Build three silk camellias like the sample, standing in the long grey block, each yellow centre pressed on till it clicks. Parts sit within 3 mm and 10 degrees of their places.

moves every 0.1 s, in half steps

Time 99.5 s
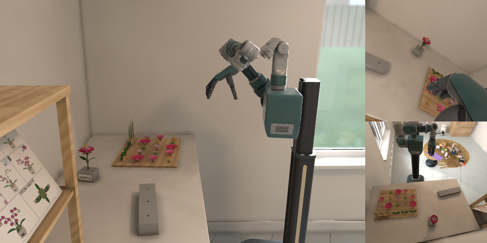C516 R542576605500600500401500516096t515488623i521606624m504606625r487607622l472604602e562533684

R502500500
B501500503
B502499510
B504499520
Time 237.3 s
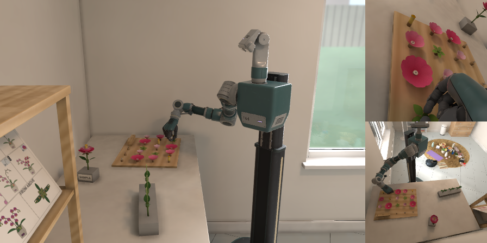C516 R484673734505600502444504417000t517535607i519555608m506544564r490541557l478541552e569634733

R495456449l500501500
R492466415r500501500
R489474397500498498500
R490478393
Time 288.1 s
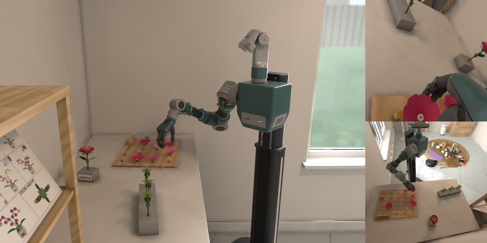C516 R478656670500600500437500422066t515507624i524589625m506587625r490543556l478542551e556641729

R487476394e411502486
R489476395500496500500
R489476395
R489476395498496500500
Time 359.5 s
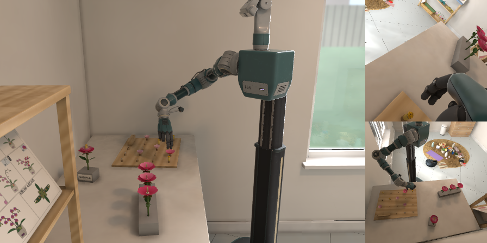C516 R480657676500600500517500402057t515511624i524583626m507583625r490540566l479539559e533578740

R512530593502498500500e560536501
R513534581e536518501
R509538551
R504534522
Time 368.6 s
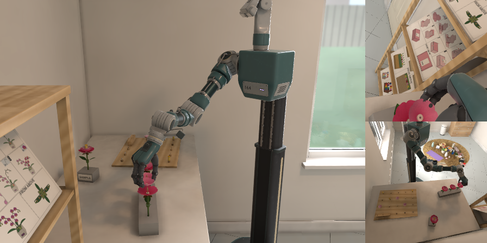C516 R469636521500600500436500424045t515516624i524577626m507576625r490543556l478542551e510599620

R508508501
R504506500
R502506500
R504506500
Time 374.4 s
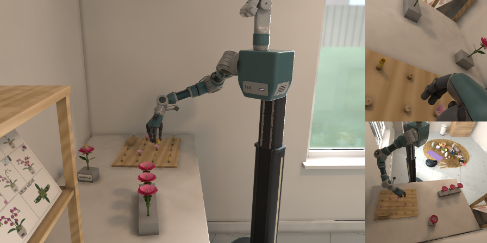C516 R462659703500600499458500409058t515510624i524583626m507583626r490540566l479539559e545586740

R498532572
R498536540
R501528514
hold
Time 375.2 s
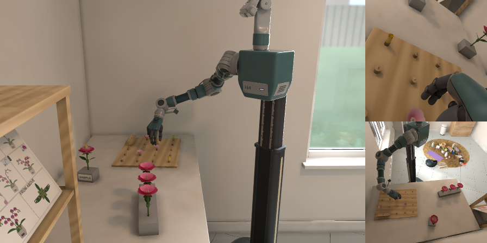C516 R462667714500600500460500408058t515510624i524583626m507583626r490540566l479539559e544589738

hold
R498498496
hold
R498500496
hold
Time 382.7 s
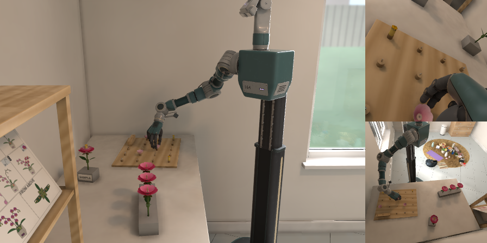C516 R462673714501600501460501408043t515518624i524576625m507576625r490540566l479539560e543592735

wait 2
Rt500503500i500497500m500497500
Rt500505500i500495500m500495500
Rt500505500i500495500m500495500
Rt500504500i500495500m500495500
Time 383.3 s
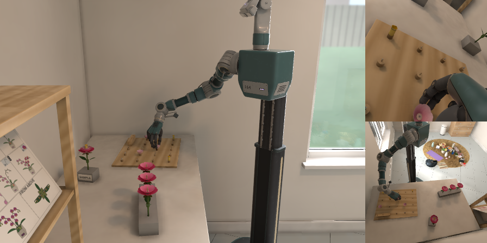C516 R462673714501600501460501408035t515522624i524572625m507572625r490540566l479539560e543592735

Rt500503500i500496500
Rt501500500i500499500m500499500
Rt501505499i499498499m500498499r500500499l500500499
Rt501508498i499497499m499497498r500500497l501500497
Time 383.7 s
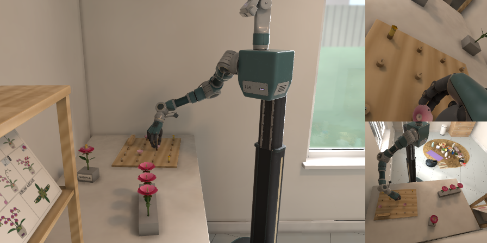C516 R462673714501600501460501408032t515523624i524570625m507569625r490540566l479539559e543592735

hold
Rt500508499i500496499m500496499r500500497l501501497
Rr500500497l501501497
hold
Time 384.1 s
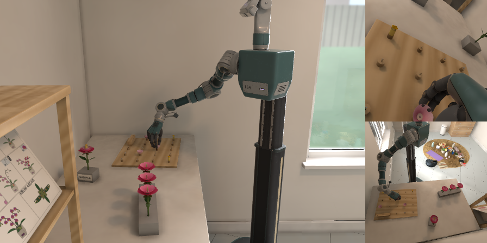C516 R462673714501600501460501408029t515524624i524569625m506568625r490540562l479540556e543592736

Rr500500497l500500498
hold
R500488498r500501497l500500498
R500476496
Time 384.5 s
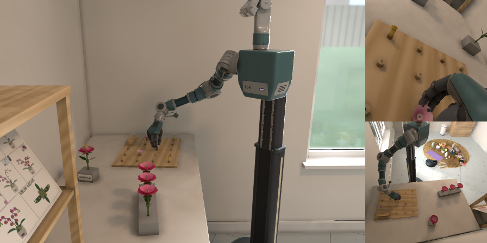C516 R462672714501600501460501408029t515524624i524569625m507568625r490540559l479540553e543592736

R503460490
R504452478t500508498i499496499r500501498l500501499e505476516
R505456446e499478512
R504466412500498500500e491488505
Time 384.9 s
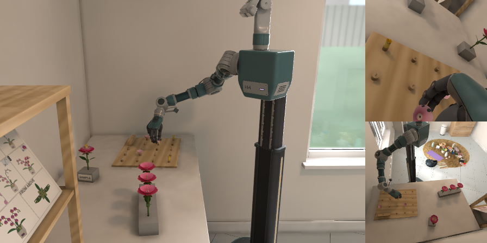C516 R462663709500600501460501408029t515524624i524569625m507568625r490541557l478541552e544587739

R504474392i500496500r499501499l500501499e484492501
R502476388498498500500e474494498
R504474390498496500500
R504474392
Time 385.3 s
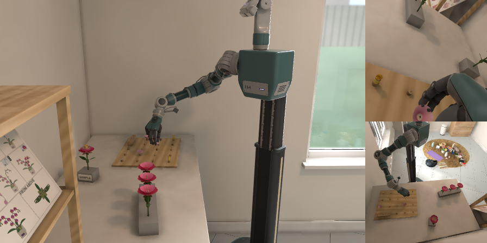C516 R462658686500600501462501408029t515524624i524569625m507568625r490542556l478542551e540585739

R504474390500498500500
R506476390500498500500t501507499r500501500
R506474392500496500500t501506499i499497499m500497500r500501501l501500501
R504474392498496500500t501507499
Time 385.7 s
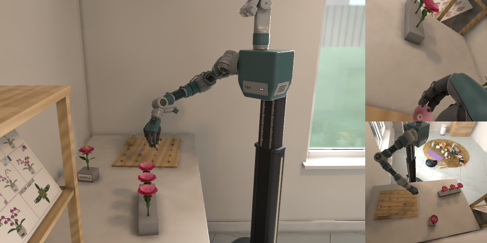C516 R462653662500600501464501407029t515524624i524568625m507568625r490543556l478542551e528583736

R504474392t501508498
R504474392500498500500t501509498i500496499
R504474394500496502500m499496499r500500499l500500499
R504474394498496502500
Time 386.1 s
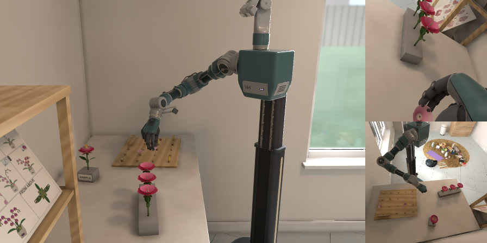C516 R463647638500600501466501406029t515524624i524569625m507568626r490543557l478542552e514584727

R506474392498496500500
R504474392e463554422
R504474392498496502500e470558415
R504474392t500507499
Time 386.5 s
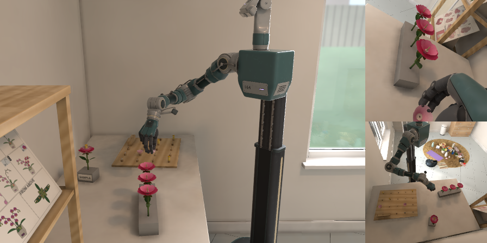C516 R463642614500600500469500405029t515524624i524568625m506568626r490543556l478542551e505595711

R504472394500496502500t500506499i499497500m500498499r500500501l500500501
R504472394l501499501
R504474392498498500500r500500502l501499502
R504474392498496500500
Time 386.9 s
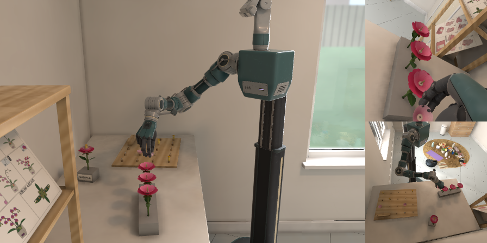C516 R463637590500600500471500404029t514524624i523569626m506568625r490543557l479541552e499603688

R504474394
R504474394500498502500t501507499m500497499
R504474392498498502500
R504474394498498502500
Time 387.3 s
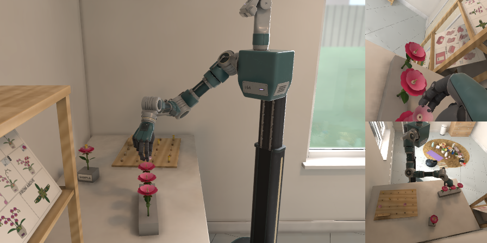C516 R464631566500600500474500404029t514524624i523569626m506568625r490543558l479541553e496603665

R505484398t501509498i500496499r500500499l500500499
R504498408500498502500m500496499r500500498l500501499
R503518442i500495499
R502530476l500501499
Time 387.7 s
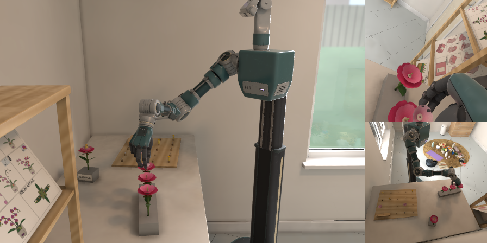C516 R464631547500600501475501403028t515525624i524568625m506568625r490543557l478542552e496601647

R502522496
R502508502t500506499i499497500m500498500
Rr500500501l501499501
Rt500505499r500499502l501499502
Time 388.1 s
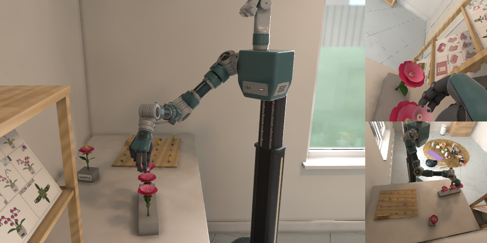C516 R464634547499600500475500403029t514524624i524568626m506568626r490543557l478542551e497602646

Rt501504499i500498499
Rr500499502l500499502
Rm500498499r500500502
R506498503t500505499
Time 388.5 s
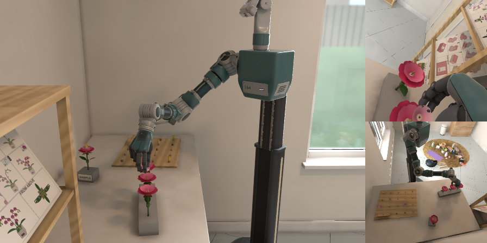C516 R464634547499600500475500403029t515524624i524568625m506568626r490541559l478540554e497602646

Rt500507499i499497499
hold
Rr500500499
Ri500497500m500497500l501500499
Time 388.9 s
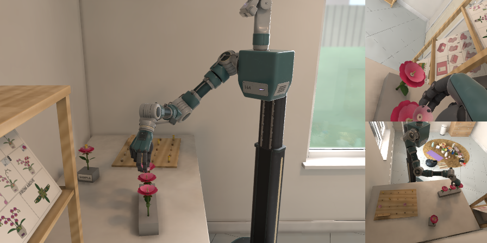C516 R464634547499600500475500403028t514524624i523568625m506568625r490542560l478540554e497602647

R504500498504500498500
R504504498512500497500r500500499
R506506497516500495500
R507508495518500496500t501505499i500498499m500498499
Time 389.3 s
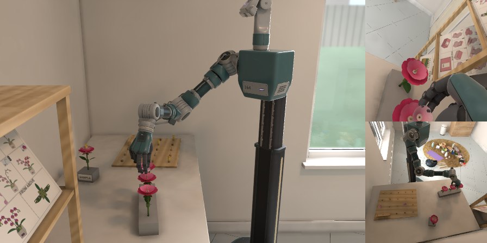C516 R465635547502600508475508403028t514524624i524568626m506568626r490542559l479540553e497600643

R506506497516500495500r500500501l500500501
R504504500t501504499
R504504500t500505499
R502504502
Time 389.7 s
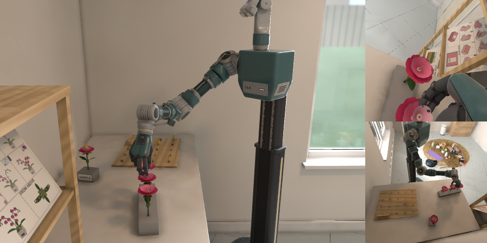C516 R465637547504599515475515404029t515524624i524568625m506568626r490542560l479540554e496598640

R502504500t500507499i499497500
R502504500t501507499
R504504500r500500499l500500499
R504506500t501506499
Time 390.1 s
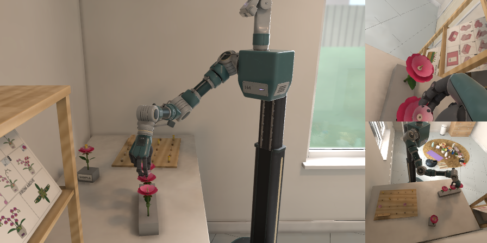C516 R465638547504599515475515404028t515524624i523568626m506568626r490542560l478540554e497598640

Rt501505499
R504502500i500498499l501500501
Rr500500501
Rt500505499
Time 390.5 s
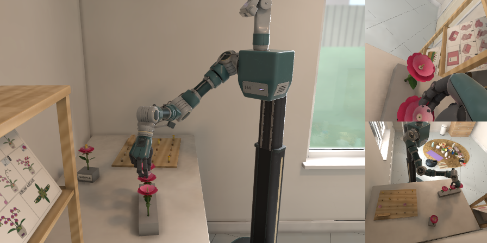C516 R465639547504599515475515404029t515524624i524568625m506568626r490542559l479540554e497599640

hold
Rt500506499
Rt500503500i500499500m500499500
Rt501500500i500500501m500499500
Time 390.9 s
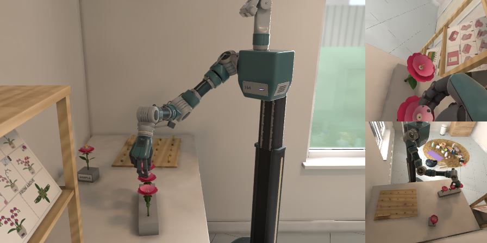C516 R465639547504599515475515404029t515524624i524568625m506568626r490542560l479540555e497599640

Rt500499500i500501500m500501500
Rt500498500i500502500m500502500
Rt500498500i500503500m500503500
Rt500497500i500503500m500503500
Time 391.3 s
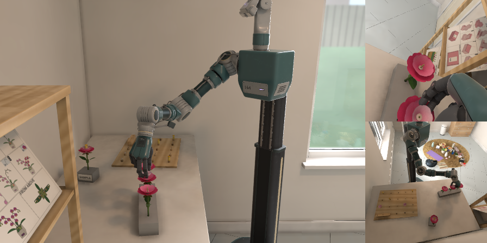C516 R465639547504599515475515404033t515522625i524571625m506570626r490542560l479540554e497599640

Rt500495500i500505500m500507500r500500502l500500502
Rt500496500
Ri500503500
Rr500500502l500500502
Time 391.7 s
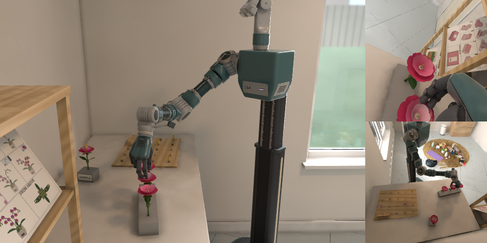C516 R465639547504599515475515404043t515517625i524575626m506577626r490542562l479540556e497599640

hold
Rr500500502l500500502
R502488502r499500502
R501472508
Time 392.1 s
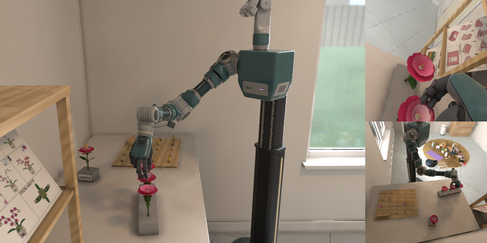C516 R465638547504599515475515404044t515517625i524576626m506577626r490541564l479540558e497599640

R499468532500502502500r500499501l500499501
R498484570500506502500r500499501
R495498598500512500500
R492504608500514500500
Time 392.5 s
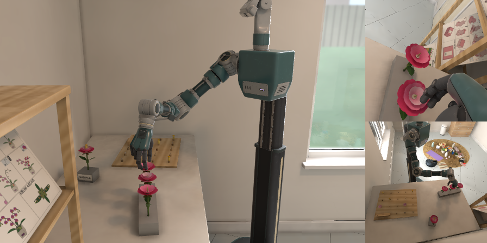C516 R464634561504599514471514406044t515517625i524576626m506577626r490540566l478539559e495601653

R492504606500514500500
R495506604500514502500
R492506606500516502500
R492508608500518500500
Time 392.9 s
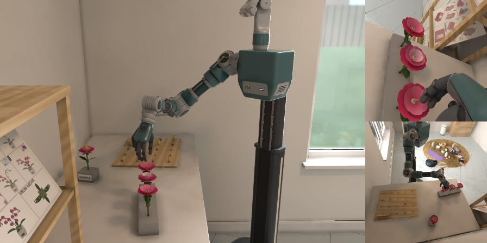C516 R461636584504599513460513409044t515517625i524576626m506577626r490540566l478539559e496603676

R492510606498520500500
R492512606498520502500
R492512606500522502500
R493512604500522502500
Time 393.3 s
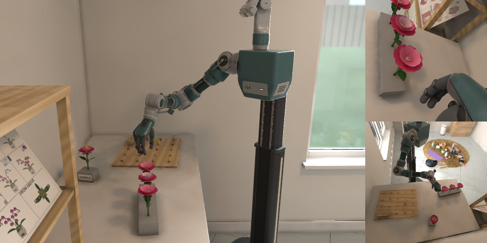C516 R459638608505599510446511417044t515517625i524576626m506577626r490540566l478539559e501599698

R491514604500522502500
R491516604500522502500
R493516604500524502500e543462582
R493516604498524502500e550468573
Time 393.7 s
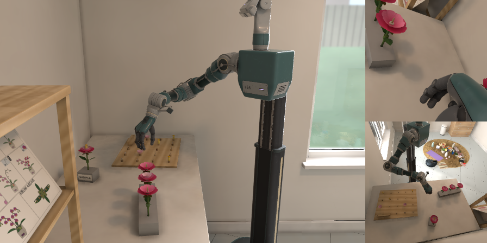C516 R456642631505600508432509427044t515517625i524576626m506577626r490540566l478539559e509591718

R493516604498524502500
R491516604500524502500
R491516604500526502500
R490518606500526502500
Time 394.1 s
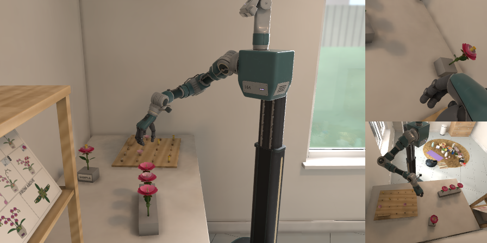C516 R453645654505600506419507441044t515517625i524576626m506577626r490540566l478539559e521587730

R490518606500524504500
R490516606500524504500
R490516606500524502500
R491516604500524502500
